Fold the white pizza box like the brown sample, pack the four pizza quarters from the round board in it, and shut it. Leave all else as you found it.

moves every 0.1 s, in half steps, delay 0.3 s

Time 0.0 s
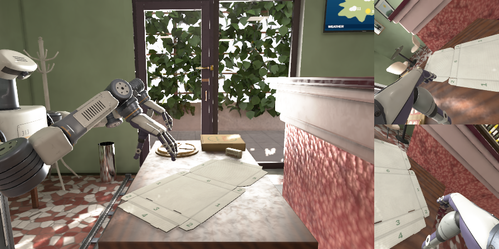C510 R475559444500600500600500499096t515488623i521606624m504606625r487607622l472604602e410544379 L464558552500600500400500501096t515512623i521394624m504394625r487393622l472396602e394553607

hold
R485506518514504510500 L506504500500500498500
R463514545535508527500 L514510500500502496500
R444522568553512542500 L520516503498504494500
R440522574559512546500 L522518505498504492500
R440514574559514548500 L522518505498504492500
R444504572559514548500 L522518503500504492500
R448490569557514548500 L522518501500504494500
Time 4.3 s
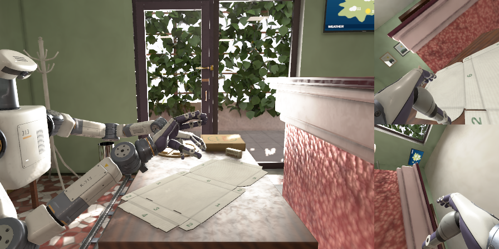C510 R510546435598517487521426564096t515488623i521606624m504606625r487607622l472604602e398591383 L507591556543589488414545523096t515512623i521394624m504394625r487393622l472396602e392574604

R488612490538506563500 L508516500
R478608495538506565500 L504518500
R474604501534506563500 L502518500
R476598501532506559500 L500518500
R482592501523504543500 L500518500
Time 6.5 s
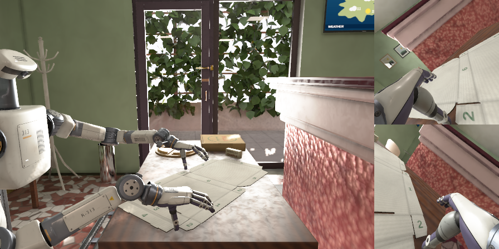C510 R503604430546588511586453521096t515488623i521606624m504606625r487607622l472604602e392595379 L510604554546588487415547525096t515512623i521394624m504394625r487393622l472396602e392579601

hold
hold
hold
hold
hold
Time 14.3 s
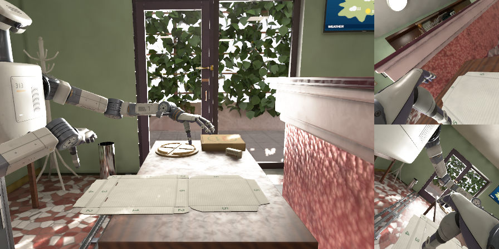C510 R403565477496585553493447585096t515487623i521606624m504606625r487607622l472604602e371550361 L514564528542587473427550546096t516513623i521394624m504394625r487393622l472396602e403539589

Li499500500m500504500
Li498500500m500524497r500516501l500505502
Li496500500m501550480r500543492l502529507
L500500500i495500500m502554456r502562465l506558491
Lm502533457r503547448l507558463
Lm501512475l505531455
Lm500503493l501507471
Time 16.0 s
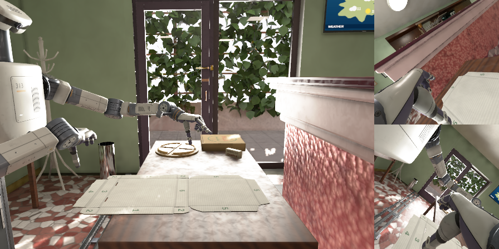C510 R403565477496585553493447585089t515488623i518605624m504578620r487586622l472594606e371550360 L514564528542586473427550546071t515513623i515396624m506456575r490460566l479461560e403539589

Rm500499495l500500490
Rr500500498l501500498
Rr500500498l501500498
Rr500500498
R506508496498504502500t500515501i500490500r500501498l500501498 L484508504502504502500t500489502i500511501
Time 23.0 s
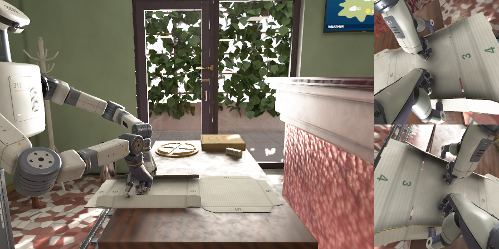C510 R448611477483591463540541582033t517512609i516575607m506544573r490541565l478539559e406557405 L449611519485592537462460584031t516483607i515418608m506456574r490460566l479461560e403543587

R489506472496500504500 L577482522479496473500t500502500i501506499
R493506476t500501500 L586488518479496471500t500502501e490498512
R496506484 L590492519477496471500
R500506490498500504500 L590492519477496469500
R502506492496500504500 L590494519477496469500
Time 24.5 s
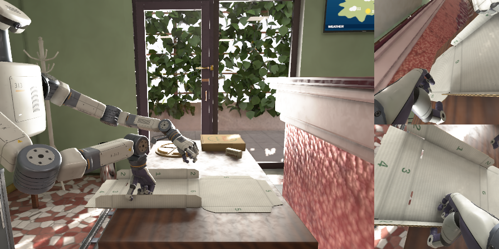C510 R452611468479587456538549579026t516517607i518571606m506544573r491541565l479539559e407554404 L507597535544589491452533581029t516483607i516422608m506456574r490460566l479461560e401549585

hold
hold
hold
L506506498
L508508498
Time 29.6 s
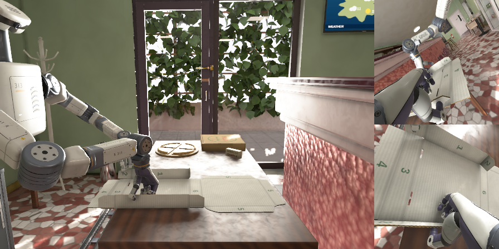C510 R454611468479587455538549578026t516516607i518570605m506544573r491541565l479539559e409553405 L427606523512588454478547585029t516483607i516422608m506456574r490460566l479461560e359548613

L563492464t499500500
L563498482
L558506502
L551514529
L539514543
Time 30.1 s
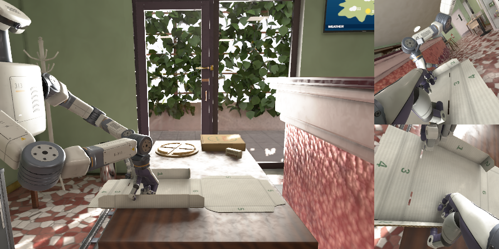C510 R454611468479587455538549578026t516516607i518570605m506544573r491541565l479539559e409553405 L438602511512588454478548585029t517484607i516422608m506456574r490460566l479461560e371552606

L521476527e506480510
L506436498
L502436488506500502500
L504468496512500504500
L512496510522498509500
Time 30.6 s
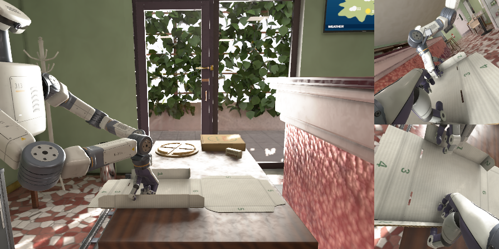C510 R454611468479587455538549578026t516516607i518570605m506544573r491541565l479539559e409553405 L448602516512588454478548585029t516483607i516422608m506456574r490460566l479461560e375553603

L517508519532494513500
L519514523538494513500
L521516527540494513500
L519518527538494513500
L519516527538492515500
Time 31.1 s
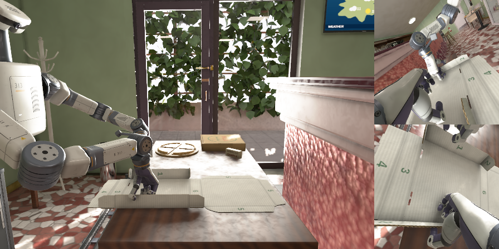C510 R454611468479587455538549578026t516516607i518570605m506544573r491541565l479539559e409553405 L449594517508594467474534590029t516483607i516422608m506456574r490460566l479461560e380544606

L519518525538494515500
L521518527540494513500
L521520525540494513500
L521520527540494513500e543482471
L519520525538494515500
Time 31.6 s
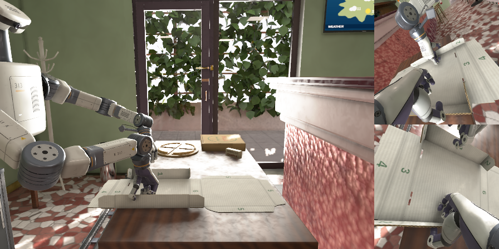C510 R454611468479587455538549578026t516516607i518570605m506544573r491541565l479539559e409553405 L452598524499600495467504594029t516483607i516422608m506456574r490460566l479461560e389538604

L521520525538494515500
L519522523538494513500
L519524521534494511500
L516530512514496504500
L512536502492498496500
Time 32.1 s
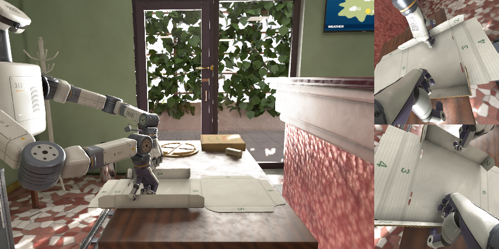C510 R454611468479587455538549578026t516516607i518570605m506544573r491541565l479539559e409553405 L455602532487595528464470588029t516483607i516422608m506456574r490460566l479461560e400534596

L504538488482500491500
L503530472484500492500
L503520454492500498500
L505512450500500502500
L505508466504500502500
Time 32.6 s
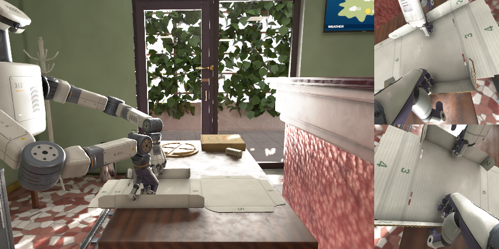C510 R454611468479587455538549578026t516516607i518570605m506544573r491541565l479539559e409553405 L458609536483591537462459583029t516483607i516422608m506456574r490460566l479461560e402537592

L504504484t501500500
hold
Lt501499499
hold
L504508494508500504500t501499499
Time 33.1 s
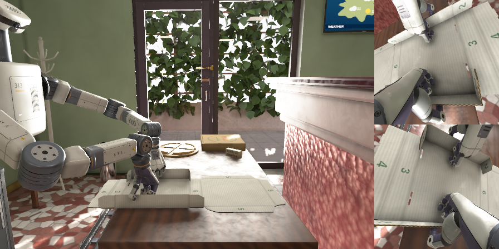C510 R454611468479587455538549579026t516516607i518570605m506544573r491541565l479539559e409553405 L458611527484592536461461584030t515484607i516423608m506456574r490460566l479461560e404539588

L502514490522500511500
L502518490526500513500
hold
L498520500510500506500t500499499i499495502
Li499494503
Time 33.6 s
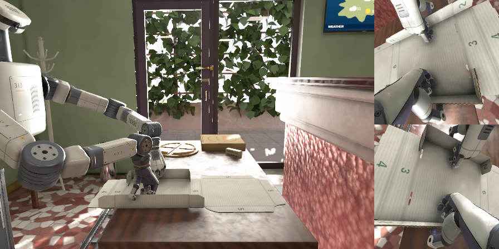C510 R454611468479587455538549578026t516516607i518571605m506544573r491541565l479539559e409553405 L458611527482590540462456582028t516484607i516425607m506456574r490460566l479461560e406539585

Lt500498498i499493503
R504514488 L498522500508502506500
R509486468 Lt500498498i498492503
R520458447496502504500 Lt500498498
R537450451506502492500 Li498491504
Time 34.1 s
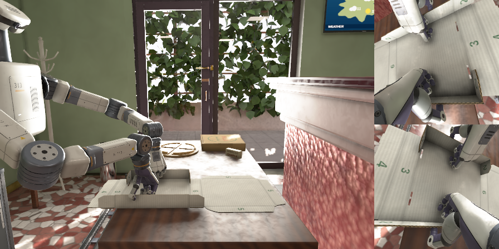C510 R454611468479587455538549578026t516516607i518571605m506544573r491541565l479539559e409553405 L459611526480588544462452579028t516484607i517427606m506456574r490460566l479461560e408539583

R551464469517502480500i500501500m500500501r500499501l500500501 Li498490504
R568480484523502473500i500501500 Li498489504
R582490488525502469500m500500501 Li498489503
R588494491525502467500 Lt499497498i498488503
R586496490525504467500 Lt499497497
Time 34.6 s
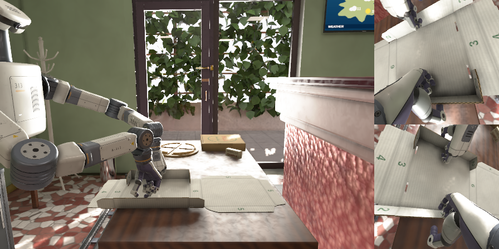C510 R460603460484590459541544580028t516517607i516576608m506544573r491540565l479539559e408549398 L459611526481588544463452580028t516484607i516426607m506456574r490460566l479461560e408539583

R586494490527504467500 Li498487502
R588496491527502467500
R588498491527502467500 Li498487502
R586500490527502467500 Lt500499497
R586498490527502465500
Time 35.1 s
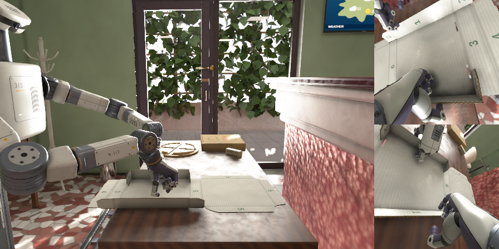C510 R479600459506597477551517584028t516517607i516577608m506544574r491540566l479539560e405551394 L459611526481588544463452580027t516483607i516425608m506456574r490460566l479461560e408539583

R588500493527502465500 Li498487502
R588500493527502467500 Lt499500498
R582506492525504469500
R554536494517504478500 Li498486502
R522568501
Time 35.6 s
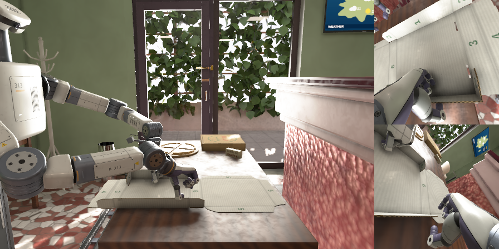C510 R502598458537593501552479583029t516517607i516577608m506544574r491540566l479539560e404554396 L458611526481588543463453580027t516482607i516424608m506456574r490460566l479461560e408539584

R508564514 Lt500501498
R511538528
R517516544
R518506559 Li498485501
R514496566e521486537
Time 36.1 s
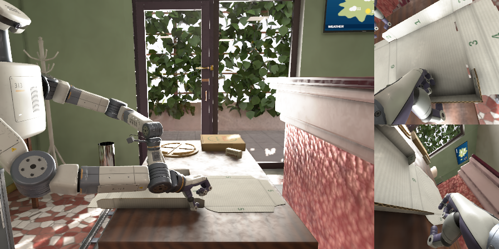C510 R513606458550586511549462578029t516517607i516577608m506544574r491540566l479539560e404559406 L458611526481588544463452580027t516483606i516424608m506456574r490460566l479461560e408539583

R506488566
R498486566
R490484564 Li498484502
R475490549t501499500 Lt500501499
R457498527
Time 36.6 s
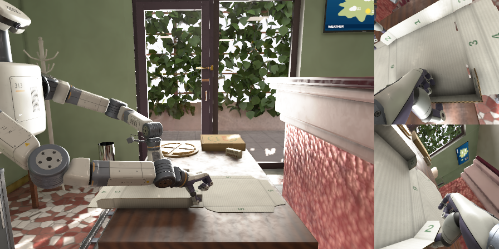C510 R515606472550586510549462578029t516517607i516577608m506544574r491540566l479539560e408557415 L459611526481588544463452580027t516483606i516425607m506456574r490460566l479461560e408539583

R446508498 Lt500502499
R445512476 Lt501502499i498483502
R455520457
R469518451
R489478474
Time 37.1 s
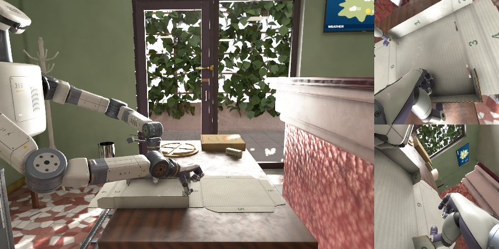C510 R507603482550586510549462579029t516517607i516577608m506544574r491540566l479539560e405561412 L459611526481588544463452580028t516483607i516425607m506456574r490460566l479461560e408539583

R500438504
R488436512502496504500 Lt500501498i498483502
R464466499504490506500
R432492482508486510500 Li498483502
R411504471510482512500 Li498483502
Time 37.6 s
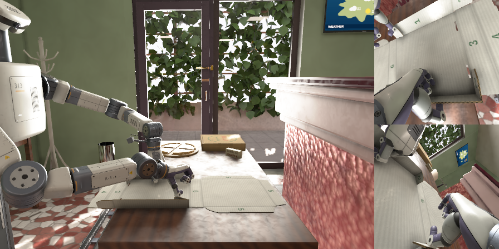C510 R499598475551586511549461578029t516516607i516577608m506544574r491540566l479539560e399564403 L459611526481588544463452579028t516484607i516424608m506456574r490460566l479461560e408539583

R397510469512480514500
R393510469512480514500
R393510471512480514500
R395508469510478514500
R397508471512478514500
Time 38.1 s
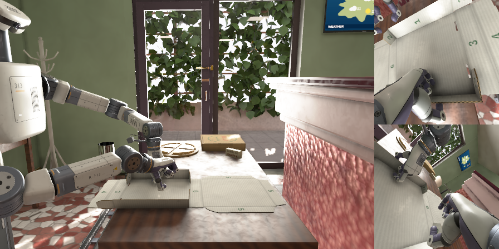C510 R481594472542588521542460581029t516516607i516577608m506544574r491540566l479539560e391564388 L459611526481588544463452580028t516483607i516424608m506456574r490460566l479461560e408539583

R397508471512480514500
R395510469512480514500
R397510469512480514500 Li498482502
R401514471512480514500e439476454
R411520475510480512500
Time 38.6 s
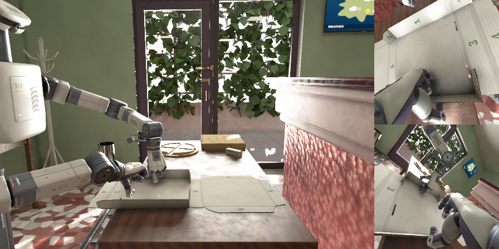C510 R453595465528590535533457584029t516516607i516577608m506544574r491540566l479539560e376560371 L459611526481588544463452580028t516483607i516424608m506456574r490460566l479461560e408539583

R444538482
R478556493504494504500
R498556510
R499540526500500502500 Li498483501
R495518546
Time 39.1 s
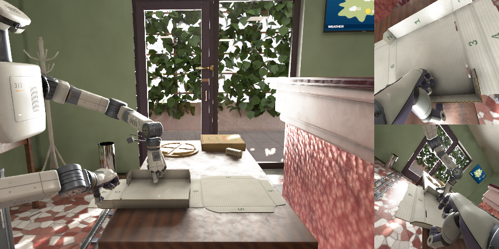C510 R429599459514588545523453585029t516516607i516577608m506544574r491540566l479539560e361556361 L458611526481588544463452580028t516483607i516423608m506456574r490460566l479461560e408539583

R494504560
R506492566 Lt501501499
R520486563
R539484553
R553488546t500501500
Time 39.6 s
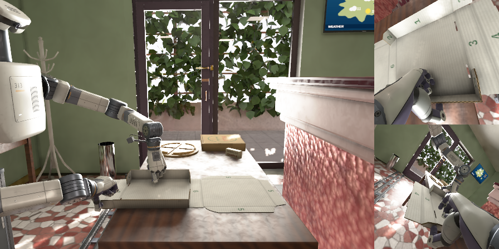C510 R426606467513588545524453585029t516516607i516577608m506544574r491540566l479539560e362562366 L459611526481588544463452580028t516483607i516423608m506456574r490460566l479461560e408539583

R563490540t499501500
R565494534
R564498516
R560506494
R551516467
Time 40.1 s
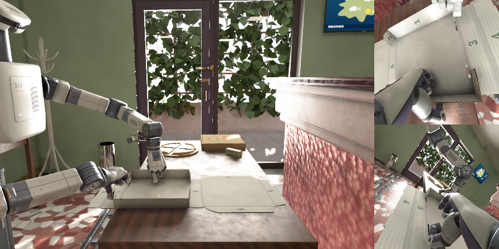C510 R434603481512588545524453585029t516517607i516577608m506544574r491540566l479539560e373566376 L459611526481588544463452580028t516483607i516424608m506456574r490460566l479461560e408539583

R539514453
R521478471e507480480 Lt500501499
R504436494
R494436490498498494500t500499500
R487462462498496488500
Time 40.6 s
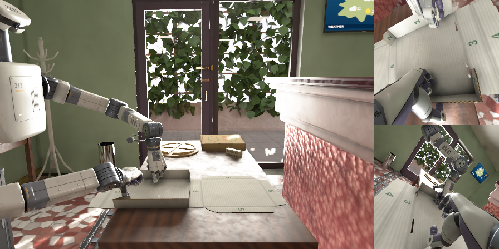C510 R447603478512588545524453585028t516517607i516577608m506544574r491540566l479539560e379567381 L459611526481588544463452580028t516483607i516424608m506456574r490460566l479461560e408539583

R482492423497494482500
R477504401497494478500
R469516407495494474500
R462522429495492474500
R473518461496494484500
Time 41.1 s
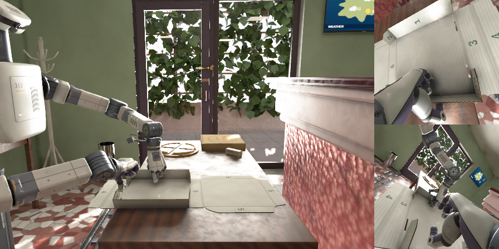C510 R444592470519588544518453586029t516516607i516577608m506544574r491540566l479539560e376560371 L459611526481588544463452580028t516484607i516423608m506456574r490460566l479461560e408539583

R492510486498498494500
R506504498
hold
hold
hold
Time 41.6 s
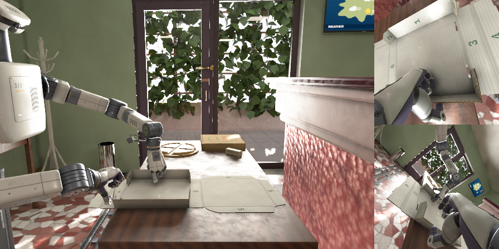C510 R438595455532585542506453588029t516516607i516577608m506544574r491540566l479539560e362557362 L458611526481588544463452580029t516484607i516423608m506456574r490460566l479461560e408539583

hold
R508506498
R510508498
hold
Li499483501
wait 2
R472524501496496486500
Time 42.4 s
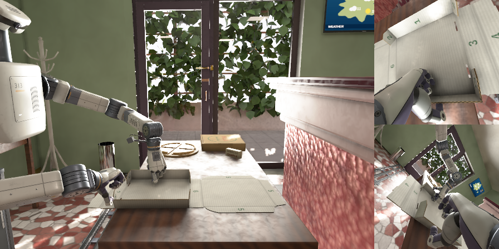C510 R438596455531585542506454588029t516516607i516577608m506544574r491540566l479539560e362558362 L459611526481588544463452580029t516484607i516423608m506456574r490460566l479461560e408539583

R436546504495492472500
R410560505493490462500e418504484
R414556506493490460500
R414558506491490462500 Li499483502
R414560508491490462500
R416558506491490462500
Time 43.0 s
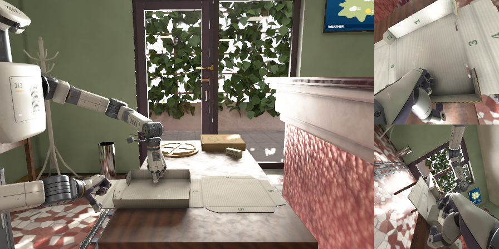C510 R426603456546579541493457590029t516516607i516577608m506544574r491540566l479539560e352558361 L458611526481588544463452580029t516484607i516423608m506456574r490460566l479461560e408539583

R422554506493490464500
R448538503495494476500
hold
hold
hold
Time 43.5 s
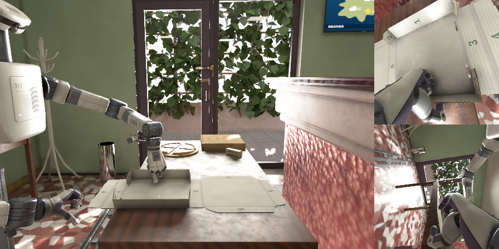C510 R405616458565564541474468591029t516516607i516577608m506544574r491540566l479539560e329563364 L458611526481588544463452580029t516484607i516423608m506456574r490460566l479461560e408539583

hold
Ri503495503m500496500r500497501l501498501
Rm500500505r499501506l500501505
Ri503495503m499502507r499501507l499501506 Li499484502
Ri503504503m499502507r498501507l499501506
Ri503510502m499503507r498502507l499501506
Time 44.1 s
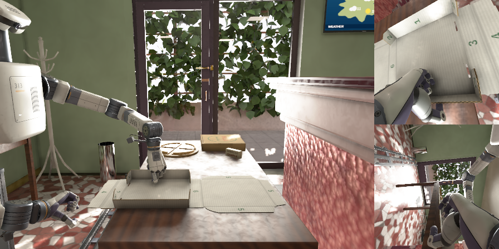C510 R404617458567563541473470591028t516516607i517576608m506543574r491539566l479539560e324563365 L458611526481588544463452580029t516484607i516423608m506456574r490460566l479461560e408539583

Ri502510502m500503507r499502507l499502506
Ri501511501m500504507r500503507l499502506
Ri500511501m500504507r500503507l499503506
Ri500509501m500505507r500504507l499503506
Ri500507501m500505507r500504507l500504506
